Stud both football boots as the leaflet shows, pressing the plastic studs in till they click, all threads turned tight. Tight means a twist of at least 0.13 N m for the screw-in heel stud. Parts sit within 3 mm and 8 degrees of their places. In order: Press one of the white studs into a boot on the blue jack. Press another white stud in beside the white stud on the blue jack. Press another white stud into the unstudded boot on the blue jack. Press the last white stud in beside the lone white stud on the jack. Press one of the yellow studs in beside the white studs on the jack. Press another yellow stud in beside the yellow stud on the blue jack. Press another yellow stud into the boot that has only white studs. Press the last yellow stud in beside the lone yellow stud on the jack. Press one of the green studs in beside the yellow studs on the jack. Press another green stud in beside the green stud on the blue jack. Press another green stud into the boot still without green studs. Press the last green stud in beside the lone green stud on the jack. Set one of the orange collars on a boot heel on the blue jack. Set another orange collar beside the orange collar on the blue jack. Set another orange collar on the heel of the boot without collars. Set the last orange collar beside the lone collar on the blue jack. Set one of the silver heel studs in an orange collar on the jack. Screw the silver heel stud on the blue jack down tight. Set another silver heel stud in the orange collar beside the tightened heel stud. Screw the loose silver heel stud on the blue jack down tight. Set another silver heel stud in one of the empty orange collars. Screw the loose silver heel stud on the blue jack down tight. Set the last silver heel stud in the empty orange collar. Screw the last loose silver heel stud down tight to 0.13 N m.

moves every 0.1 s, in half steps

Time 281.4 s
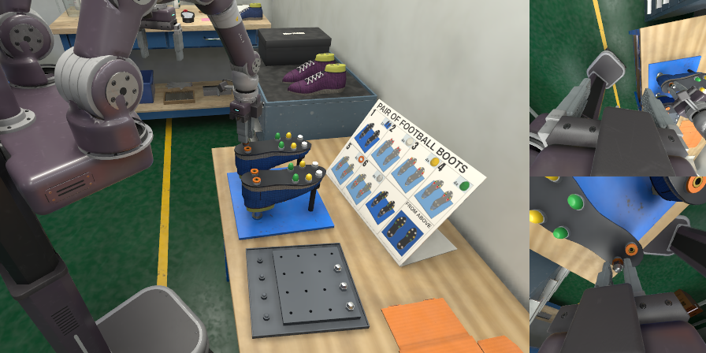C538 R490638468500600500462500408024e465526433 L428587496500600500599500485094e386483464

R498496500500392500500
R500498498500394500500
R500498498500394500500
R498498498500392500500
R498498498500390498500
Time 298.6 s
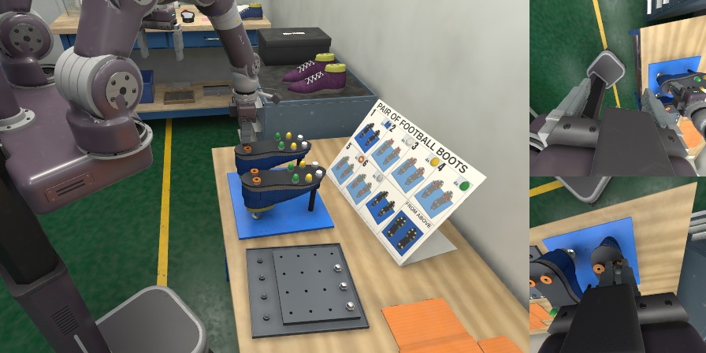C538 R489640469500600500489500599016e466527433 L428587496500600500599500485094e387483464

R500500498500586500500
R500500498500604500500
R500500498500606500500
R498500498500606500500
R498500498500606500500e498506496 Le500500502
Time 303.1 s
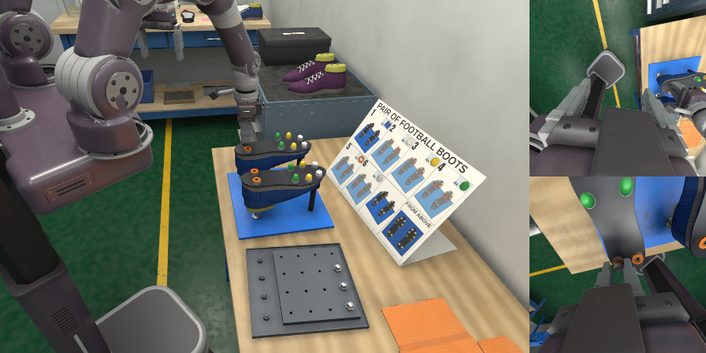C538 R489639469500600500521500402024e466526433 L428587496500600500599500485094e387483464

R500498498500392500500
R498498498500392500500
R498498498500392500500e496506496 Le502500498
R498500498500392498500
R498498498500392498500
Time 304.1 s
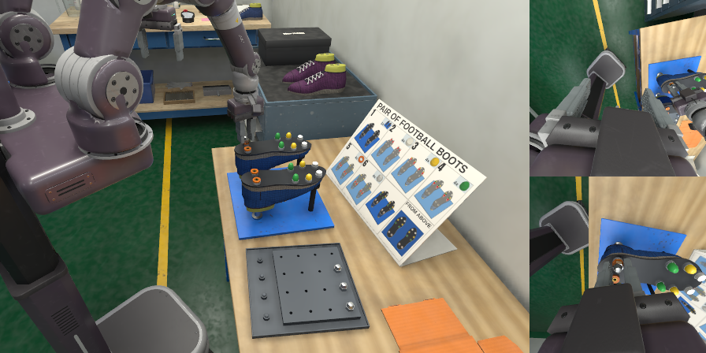C538 R490639469500600500579500561024e465527433 L428587496500600500599500485094e387483464

R498500498500392500500
R498500498500392500500
R498500498500394500500
R500500498500394500500
R500500498500416500500
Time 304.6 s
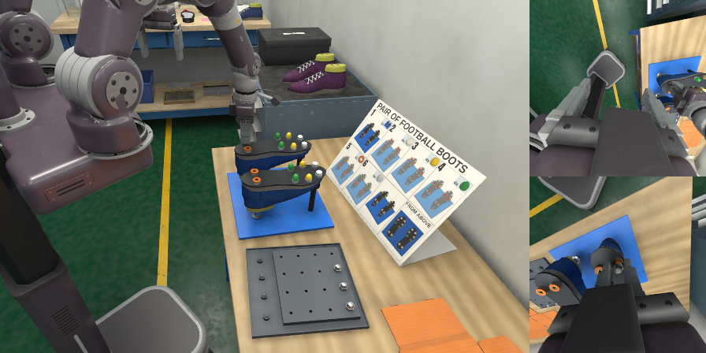C538 R490640469500600499493501600024e466527433 L428587496500600500599500485094e387483464

R498500498502458498500
hold
R498498498500500500500
hold
hold
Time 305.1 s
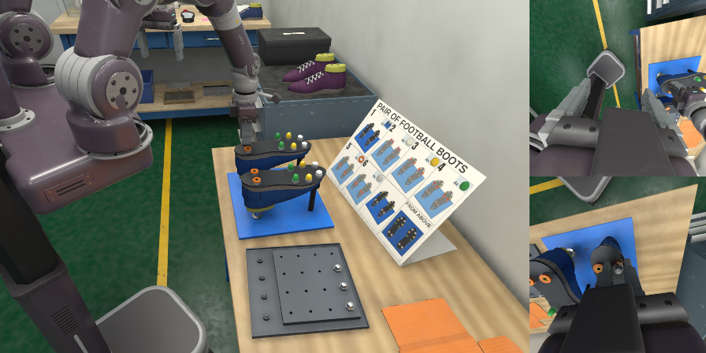C538 R490640469500600500483500598024e466527433 L428587496500600500599500485094e387483464

R500498500500500500476
hold
hold
hold
R498498498500524500500
R498500498500564500500
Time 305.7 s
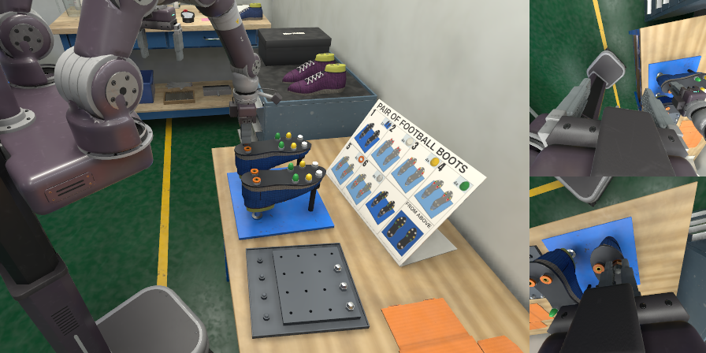C538 R490640469500600500489500599016e466527433 L428587496500600500599500485094e387483464

R498500498500592500500
R498500498500602500500
R498500498500604500500
R498500498500602500500
R498500498500600500500
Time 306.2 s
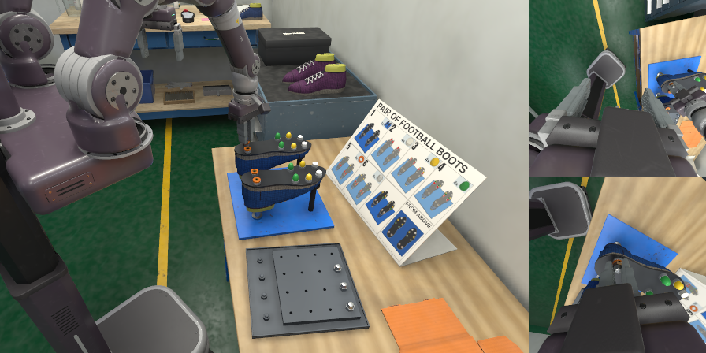C538 R490640469500600500572500569016e466527433 L428587496500600500599500485094e387483464

R498500498500602500500
R498500498500604500500e498506496 Le502500498
R498500498500604500500
R498500498502602500500
R498500498502602500500
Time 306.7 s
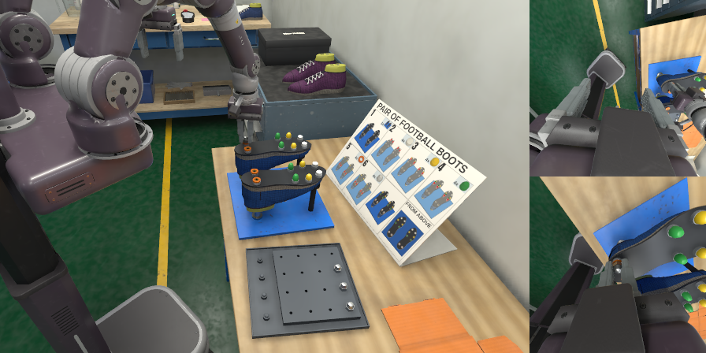C538 R490640469500600500598500480016e465527433 L428587496500600500599500485094e387483464

R498500498500602502500
R498500498500602502500
R498500498500604500500
R498500498500600500500
R498500498502602500500
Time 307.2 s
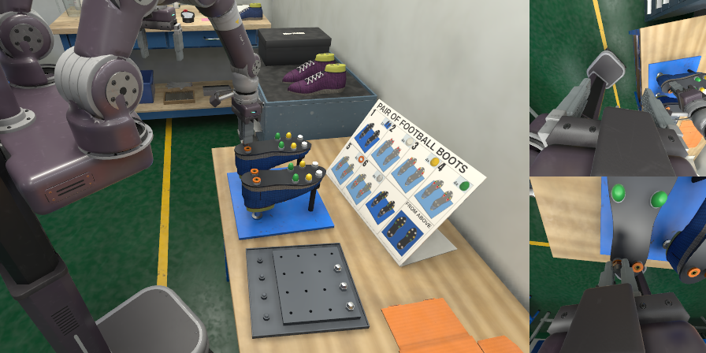C538 R490640469500600499548500412016e466527433 L428587496500600500599500485094e387483464

R498500498502602500500
R498500498500604500500
R498500498500604502500
R498500498502602502500
R498500498500602500500
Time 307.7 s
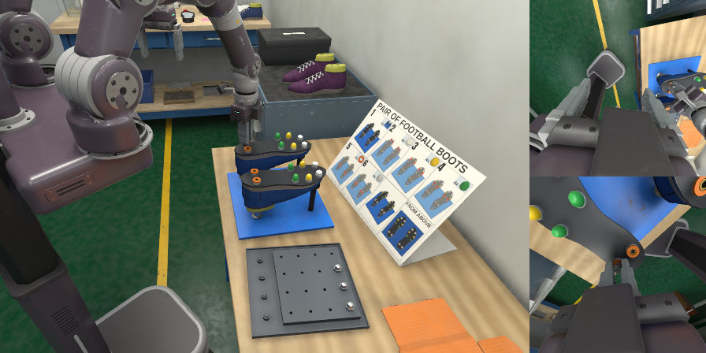C538 R490640469500600500448500415016e466527433 L428587496500600500599500485094e387483464

R498500498500602500500
R498500498500602500500
R498500498500602500500e498506496 Le502500500
R498500498500604500500
R498500498500580500500
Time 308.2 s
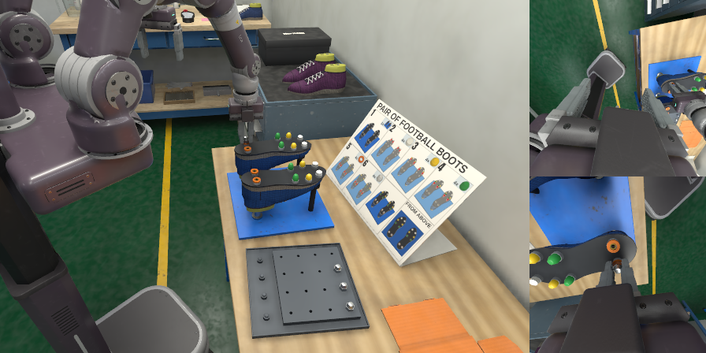C538 R490640469500600500400500493016e465527433 L428587496500600500599500485094e387483464

R498500500500540500500
hold
hold
R498500500502502500513
hold
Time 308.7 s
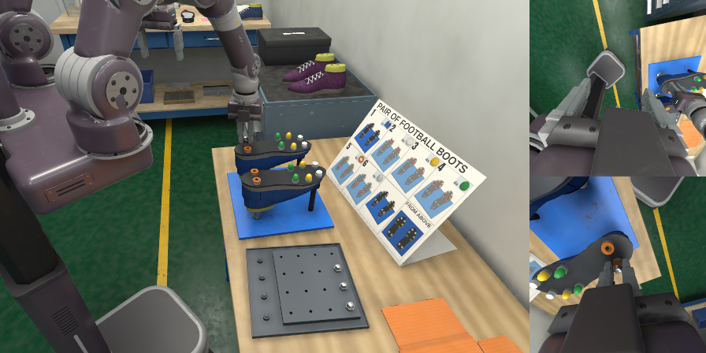C538 R489640469500600500401500510029e465527433 L428587496500600500599500485094e387483464

hold
hold
R500494498
R500484498
R500474496
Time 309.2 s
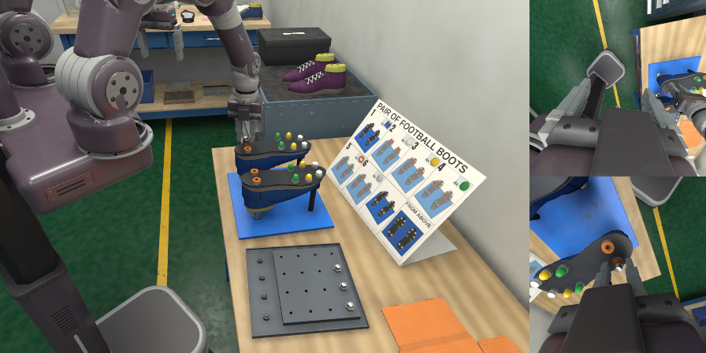C538 R490638469500600501401500511029e465526432 L428587496500600500599500485094e387483464

R508460485500494500500
R517454470498484500500
R531468449498474500500
R543488434500468500500
R550496429500464500500
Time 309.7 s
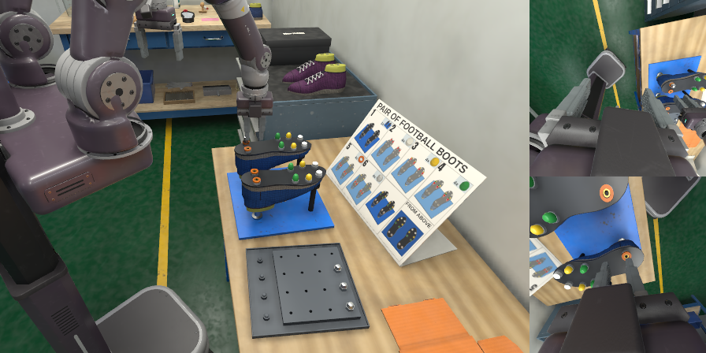C538 R497631457500600501400500490029e468519425 L428587496500600500599500485094e387483464

R550498427498462500500
R548498429498464500500
R548500429500464498500
R548498429500464498500
R548498427498464500500
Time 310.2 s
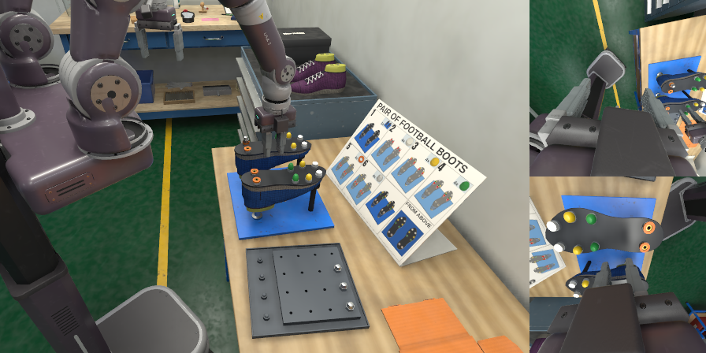C538 R510631438499600501410500457029e475518414 L428587496500600500599500485094e387483464

R548498429498464500500
R547498431498464498500
R548498429498464498500
R548498429498462498500
R545502430498464498500
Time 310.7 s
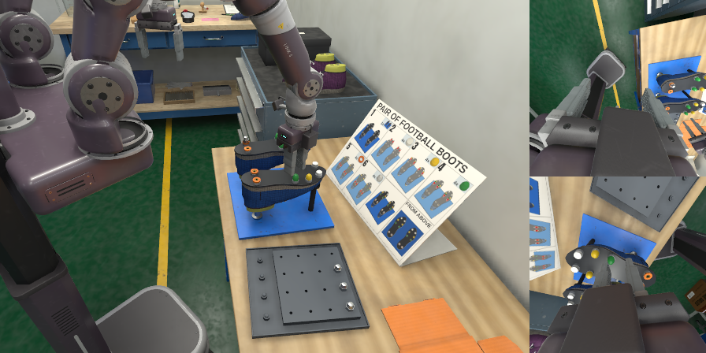C538 R523631419500600501429500429029e482518404 L428587496500600500599500485094e387483464

R545508430498464500500
R545518434498464500500
R543530438500462498500
R538542444500462498500
R536550445498464498500
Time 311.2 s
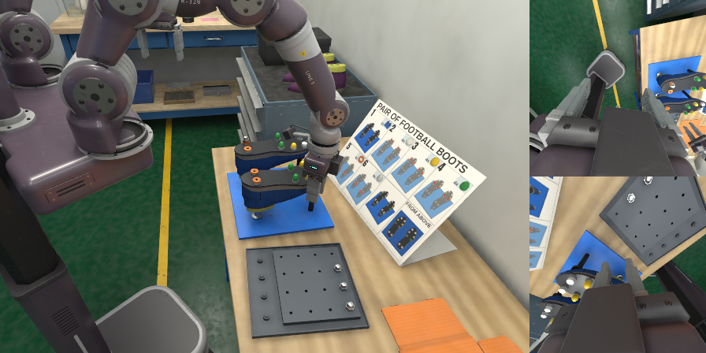C538 R535639402499600501457500410029e491525395 L428587496500600500599500485094e387483464

R534554447498464498500
R534556447498464498500
R533558449498464498500
R536558447498464498500
R533556449500464498500
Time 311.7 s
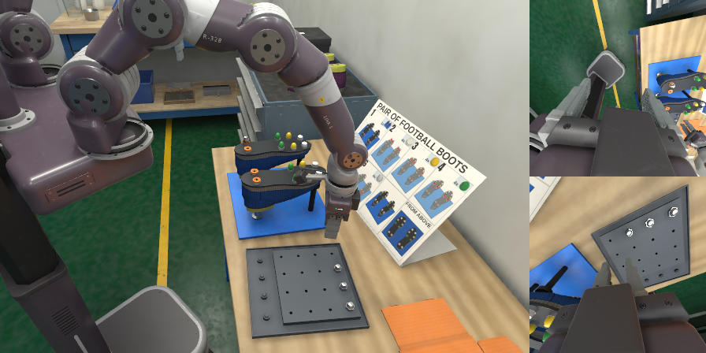C538 R544654388499600500489500401029e500540387 L428587496500600500599500485094e387483464

R533558451500464498500
R526564458498470498500
R519566468498478498500
R512554483498486498500
R503536494
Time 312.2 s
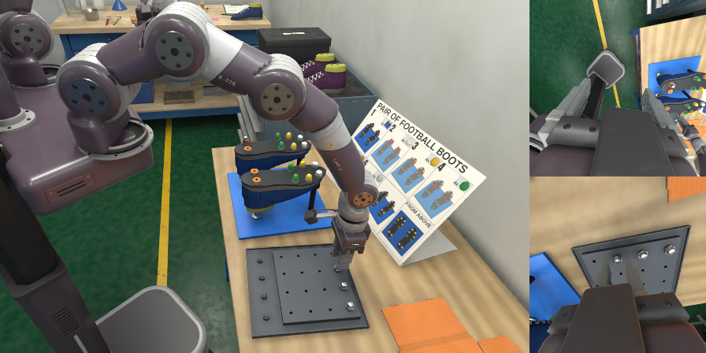C538 R550670380499600500510500401029e505558381 L428587496500600500599500485094e387483464

R498516500
hold
hold
R498498500
hold
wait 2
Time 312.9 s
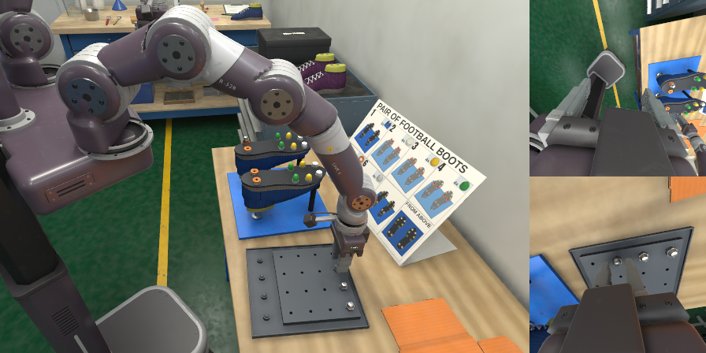C538 R550672379500600500510500401029e505560381 L428587496500600500599500485094e387483464

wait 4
R496496502
hold
hold
hold
R498498500
hold
R498498500
hold
hold
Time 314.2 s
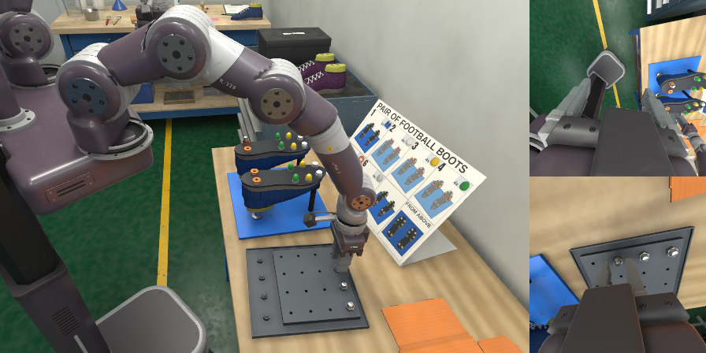C538 R550671380500600500510500401029e505560382 L428587496500600500599500485094e387483464

R498508500
R496520500
R496524500
R498522500
R498514500
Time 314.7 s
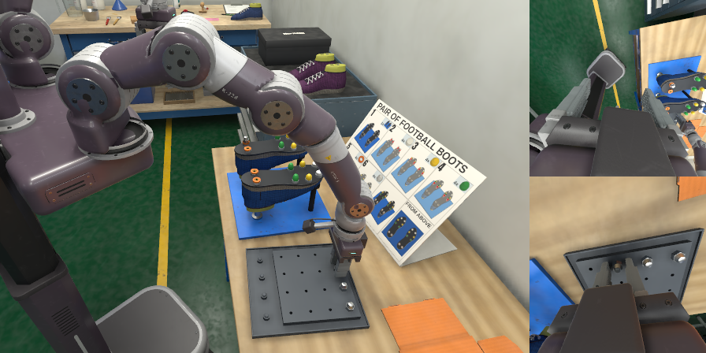C538 R550677380500600500510500401029e506565382 L428587496500600500599500485094e387483464

hold
hold
hold
R496496502502500500471
hold
R498498500
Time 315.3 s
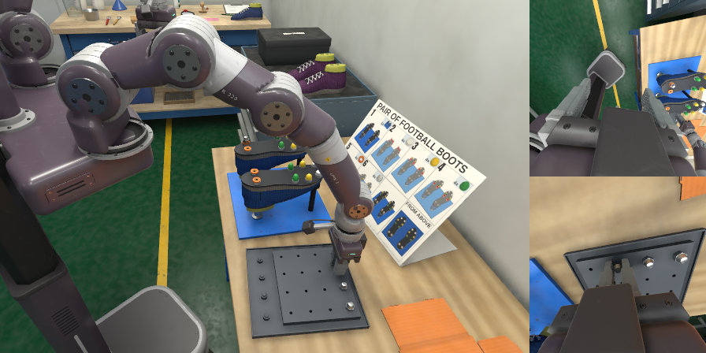C538 R549677380500600500510500401016e506565381 L428587496500600500599500485094e387483464

hold
hold
hold
R498486500
R498470500
R494444503500494500500
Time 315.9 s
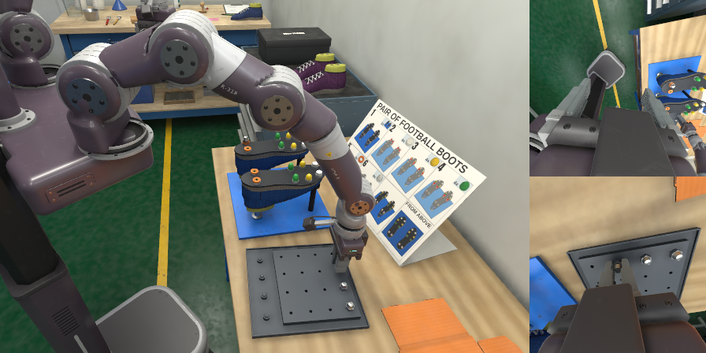C538 R550673380500600500511500401016e506562381 L428587496500600500599500485094e387483464

R489426511500488500500e485434509 Le500500500
R480430520500478500500
R475444530500468502500
R472452533500464502500
R472456533500464500500
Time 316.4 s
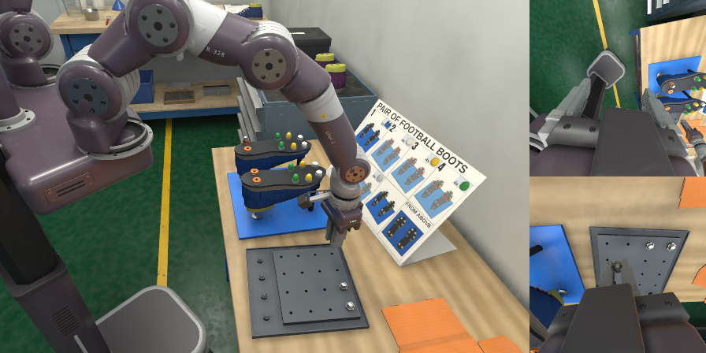C538 R545657387500600500535500406016e502546385 L428587496500600500599500485094e387483464

R473458531500462500500
R473458531500462502500
R472456533500464502500
R472456533500464500500
R472456533500464500500
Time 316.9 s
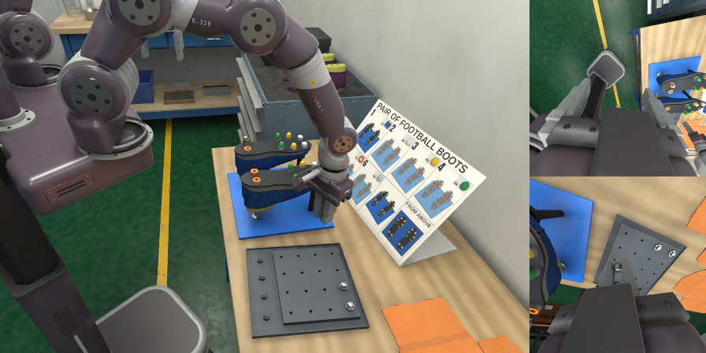C538 R538646395501600500565499424016e496534390 L428587496500600500599500485094e387483464

R473458531500464502500
R473458531500464502500
R473456531500464500500
R472458533502464500500
R472458533502464500500
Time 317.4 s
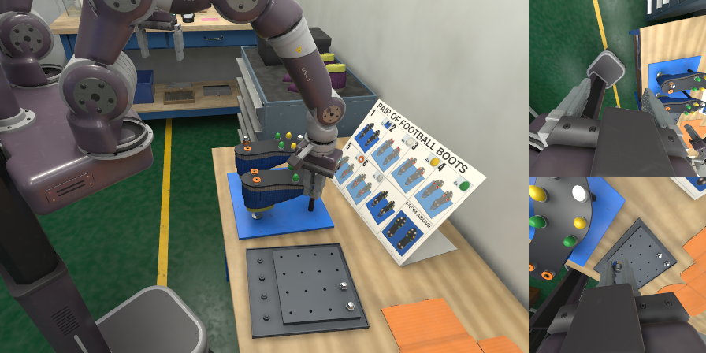C538 R532635404500600500587500451016e489524395 L428587496500600500599500485094e387483464

R472464533500464500500
R470470535500464502500
R468478539500464502500
R468486541500464500500
R465492545500464500500
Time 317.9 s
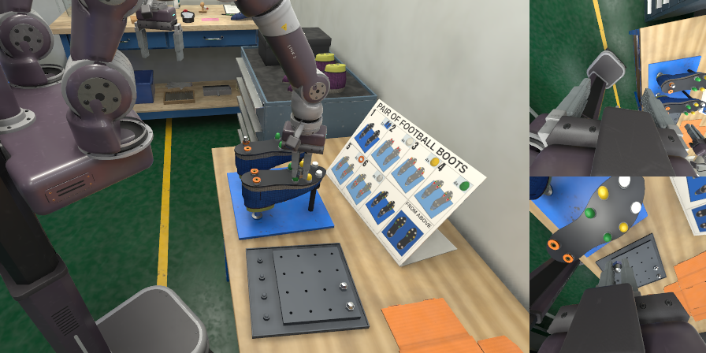C538 R524629415500600499599500483016e483517400 L428587496500600500599500485094e387483464

R463496546500464500500
R463500546502464500500
R463500544502464500500
R463498544502464500500
R463498546500464500500
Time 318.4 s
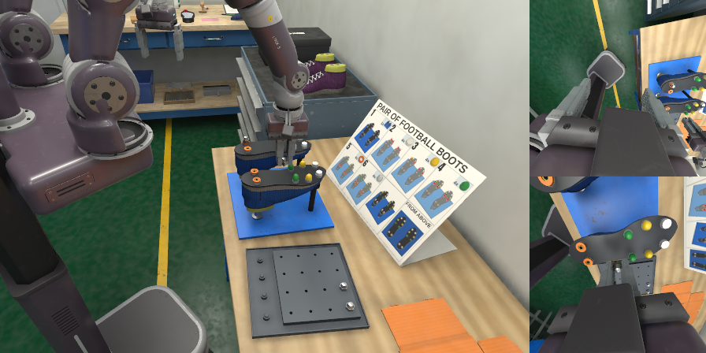C538 R515629428500600500599500517016e478516407 L428587496500600500599500485094e387483464

R461500546500464500500
R463500544500464502500
R463498544502464502500
R463498544502464500500
R463500544500464500500
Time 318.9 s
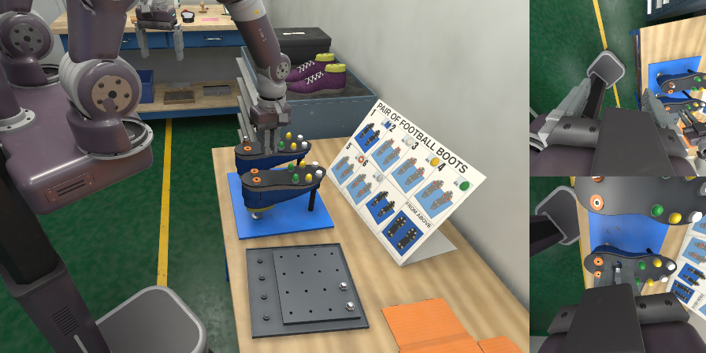C538 R505629440500600499587500549016e473516414 L428587496500600500599500485094e387483464

R463500546500464500500
R463498546502464500500
R463498544502464500500
R463498544502464500500
R465500545500464500500
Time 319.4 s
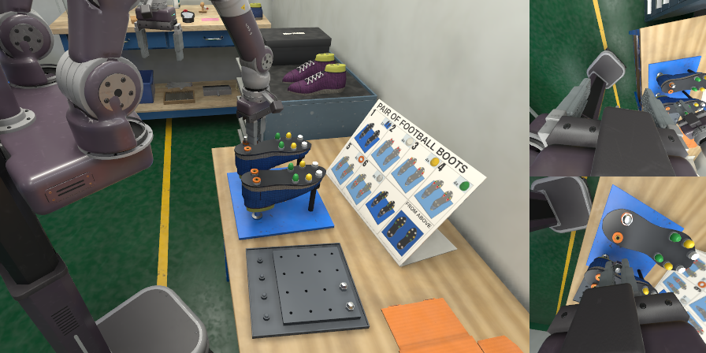C538 R496630453500600500566500576016e468516421 L428587496500600500599500485094e387483464

R468504541500468500500
R470510535502472500500
R482518522502482500500
R491522507
R498516500
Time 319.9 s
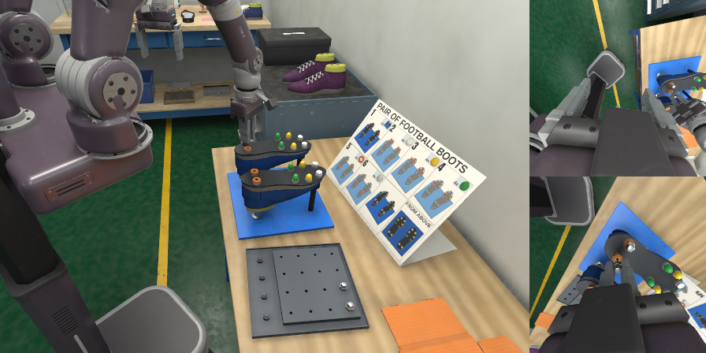C538 R491634460500600500552500586016e466520427 L428587496500600500599500485094e387483464

R498506498500500500500
hold
hold
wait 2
R500498498
R500498496
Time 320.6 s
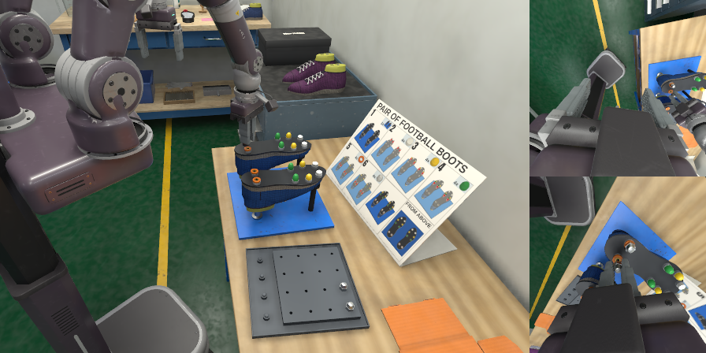C538 R491634460500600500551500586016e466521427 L428587496500600500599500485094e387483464

hold
hold
hold
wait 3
R500506498
R500512498
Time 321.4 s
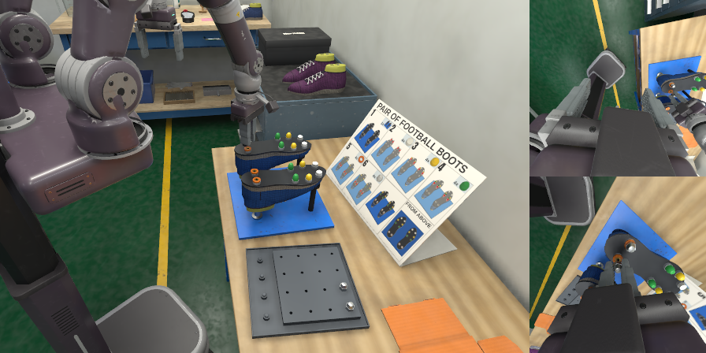C538 R491635459500600499551500586016e466521427 L428587496500600500599500485094e387483464

R500512500
R498512500
R498510500
R498508498
R498506498
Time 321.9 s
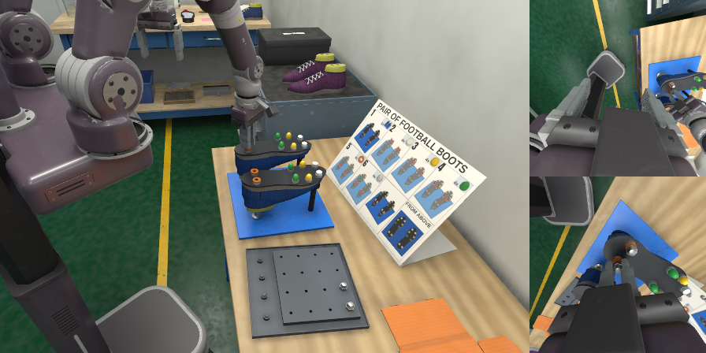C538 R491639459500600499552500586016e467523428 L428587496500600500599500485094e387483464

R498506498
hold
hold
R498502498502542500500
R498502498502584500500
R498500498502602502500e498506496 Le500500500
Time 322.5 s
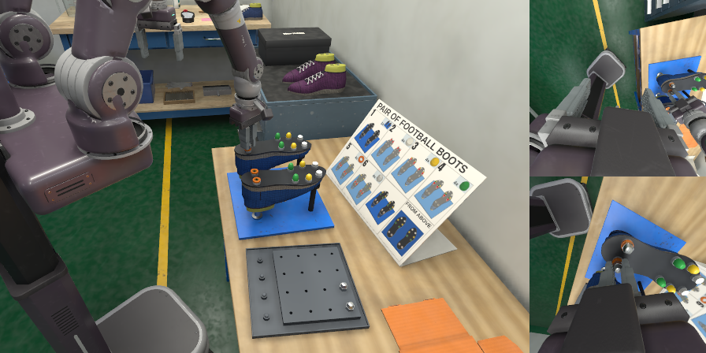C538 R491639459500600500574500567016e467524428 L428587496500600500599500485094e387483464

R498500498500604502500
R498500498500604500500
R498500498500604500500
R498500498500602500500
R498500498500602500500
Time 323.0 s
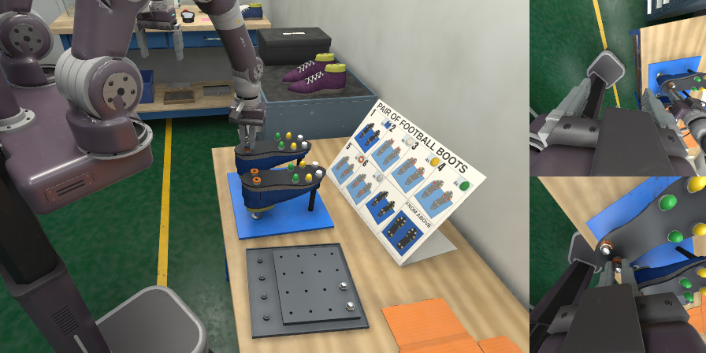C538 R491639459500600500597500477016e467524428 L428587496500600500599500485094e387483464

R498500498502604502500
R498500498502602500500
R498500498500602500500
R498500498500602502500
R498500498500604502500
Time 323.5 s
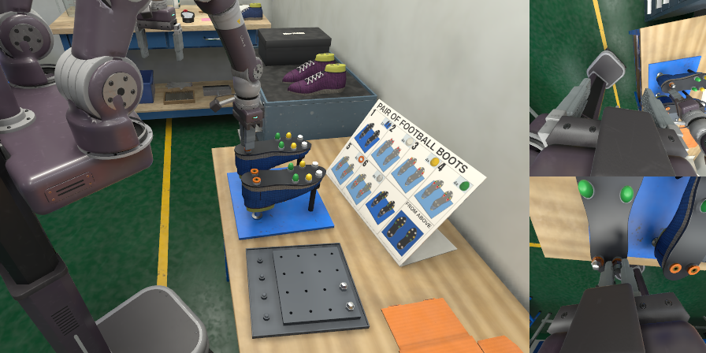C538 R491639459500600500538500407016e467524428 L428587496500600500599500485094e387483464

R498500498500604500500
R500500498500602500500
R500500498502602500500
R500500498502602500500e498506496 Le502500498
R500500498500602500500
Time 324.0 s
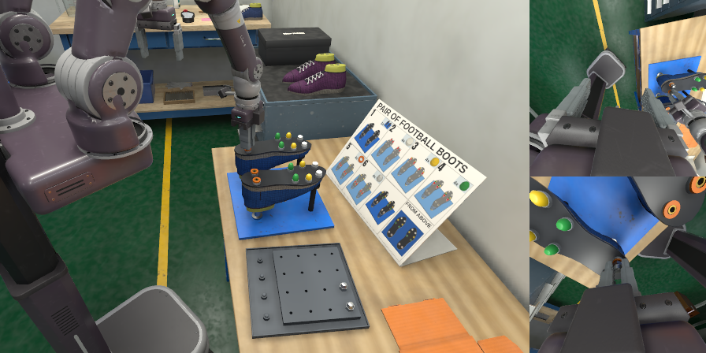C538 R491639460500600500446500416016e467524428 L428587496500600500599500485094e387483464

R500500498500602500500
R500500498502600500500
R500500498500600500500
R500500498500604500500
R500500498500602500500
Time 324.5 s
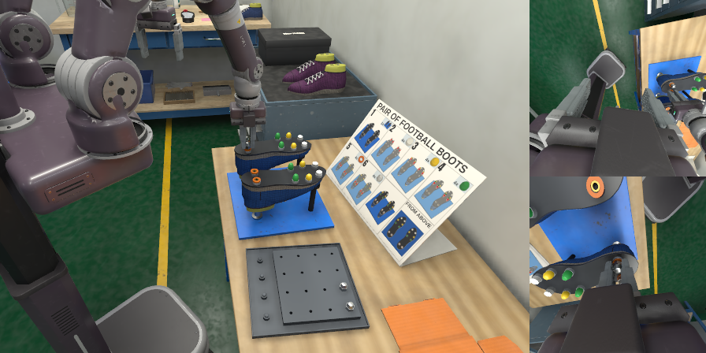C538 R491639460500600500400500496016e467524428 L428587496500600500599500485094e387483464

R500500498500596500500
R498500498500560500500
hold
hold
hold
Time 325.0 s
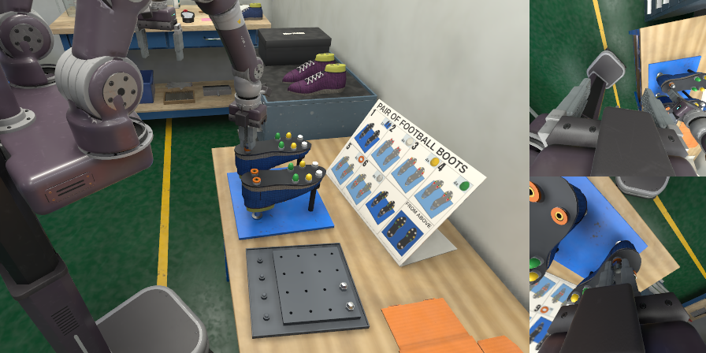C538 R491639460500600500409500541016e467524428 L428587496500600500599500485094e387483464

R498500498500500500510
R498500498500500500508
hold
hold
R500498500500476500500
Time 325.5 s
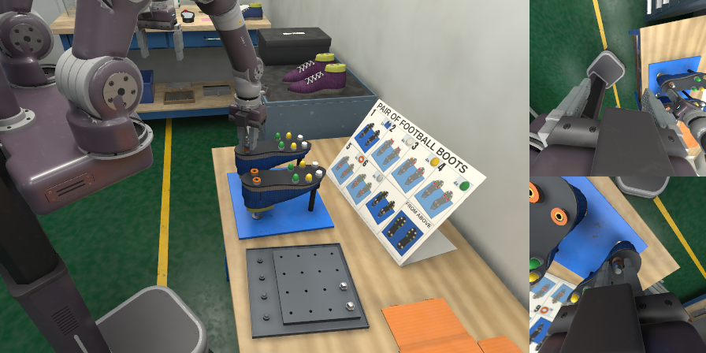C538 R491639460500600499408500539024e467524428 L428587496500600500599500485094e387483464

R500498500500432500500
R498496498502402500500
R498496498502394500500
R498496498500392500500
R498496498500392498500
